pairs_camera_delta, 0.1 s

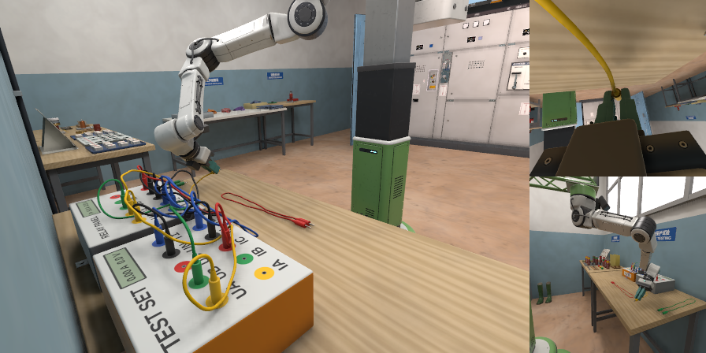R -182 -27 1012, 42 42 80, -85 -12 51, 12. Base. Camera 335, -6 -95 -31

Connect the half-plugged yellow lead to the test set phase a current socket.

position x=+19 y=-19 z=-54 rotation rx=-1.2 ry=+0.4 rz=+0.8 grip=-12 | base forward=+0 left=+0 turn_left=+0.0
